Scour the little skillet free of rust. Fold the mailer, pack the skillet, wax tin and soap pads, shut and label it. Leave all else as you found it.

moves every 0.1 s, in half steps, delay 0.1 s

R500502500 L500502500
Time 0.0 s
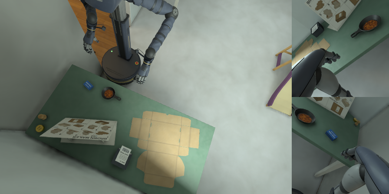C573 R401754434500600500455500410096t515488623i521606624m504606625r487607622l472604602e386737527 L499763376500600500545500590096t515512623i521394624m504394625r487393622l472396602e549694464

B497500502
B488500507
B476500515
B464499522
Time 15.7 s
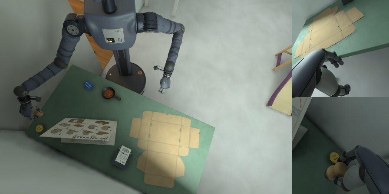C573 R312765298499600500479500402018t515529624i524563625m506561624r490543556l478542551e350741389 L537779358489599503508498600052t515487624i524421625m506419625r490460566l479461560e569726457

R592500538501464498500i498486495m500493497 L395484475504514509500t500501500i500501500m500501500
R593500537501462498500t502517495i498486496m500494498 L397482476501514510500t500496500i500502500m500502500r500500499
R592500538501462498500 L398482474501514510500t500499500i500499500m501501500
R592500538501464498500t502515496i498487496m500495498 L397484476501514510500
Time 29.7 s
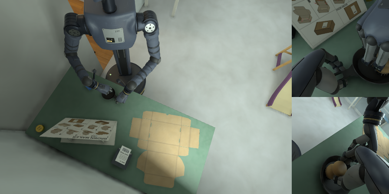C573 R427787351501600499599499484016t516529624i524564626m506558623r490543556l478542551e357752415 L450793337467593517546500589019t514473624i522440625m505438626r490458556l478458551e527758411

R497512460 Lt503465486i499518493
R517512466t502510498
R533510481t502509498i499491498
R539504501500500500500t499495502i501506502m501505502r500499503l501499503
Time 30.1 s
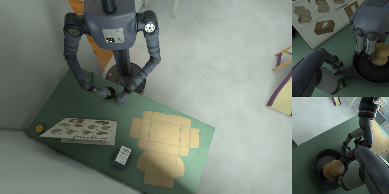C573 R426788344500600500599500484006t516535622i522557623m506557623r490543556l478542551e359752409 L450793336467593517546500589019t514473624i523440625m505438626r490458556l478458551e527758411

R531504522t498493502r500498506l501498506
R497502501r500498506
Rm500502501
Rr500500502l500500502
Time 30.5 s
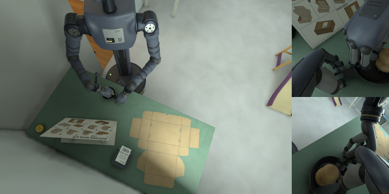C573 R431789345500600500599500485015t515532624i523562625m507561625r490541561l479540556e361753408 L450793336467593517546500589019t514473624i524440625m505438626r490458556l478458551e527758411

Rr500500502
Rl500500502
Rt500497501i500503500m500503500r500500502
R497500501t500489501i500511500m500512500r500500502
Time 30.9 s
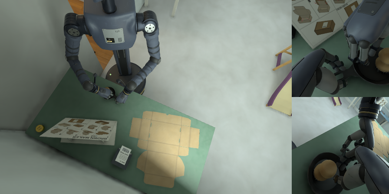C573 R430789344500600500599500484016t515531624i523562625m507562625r490541564l479540558e361753408 L450793336467593517546500589019t514473624i524440625m505438626r490458556l478458551e527758411

R493498500t500481500i500519500m500519500l500499501
R490498501t500482500i500518500m500518500
R490498501
R490496501i500505500
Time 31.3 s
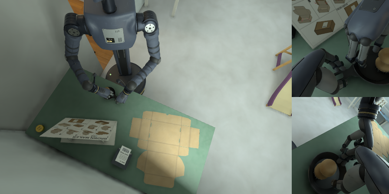C573 R429788344500600500599500485050t515515625i523579626m507580626r490541566l479539559e360753408 L450793336467593517546500589019t514473624i524440625m505438626r490458556l478458551e527758411

R490496501t500498500
R491498504
R491498504
R492498502
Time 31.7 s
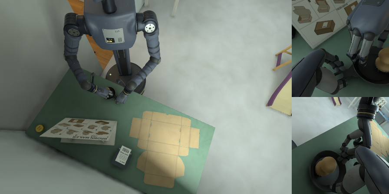C573 R427787344500600500599500484059t515509625i524584626m507584626r490541566l479539559e358752408 L450793336467593517546500589019t514473624i524440625m505438626r490458556l478458551e527758411

R492498502
R493500500
R497500501
R501502510
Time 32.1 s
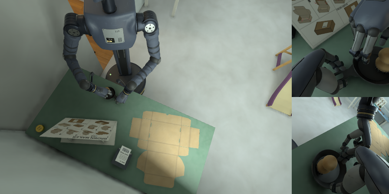C573 R425786344500600500599500485060t515509625i524584626m507584626r490541566l479539559e357751409 L450793336467593517546500589019t514473624i524440625m505438626r490458556l478458551e527758411

R503502521
R505504526
R505504529
R505502529
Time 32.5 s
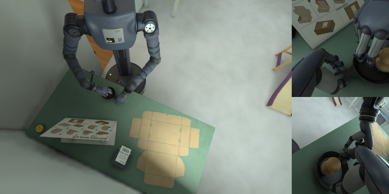C573 R425786348500600500599500485060t515509625i524584626m507584626r490541566l479539559e356751412 L450793336467593517546500589019t514473624i524440625m505438626r490458556l478458551e527758411

R505502529
R503504518e502502515
hold
R502502501
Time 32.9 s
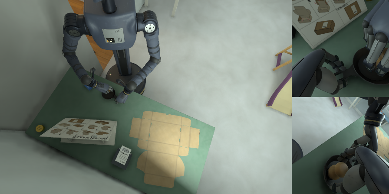C573 R426786354500600500599500484060t515509625i524584626m507584626r490541566l479539559e355751416 L450793336467593517546500589019t514473624i524440625m505438626r490458556l478458551e527758411

Lt504465486i496519492
Rt500502500i500498500m500497500
Rt500510500i500490500m500489500
Rt500511500i500488500m500488500
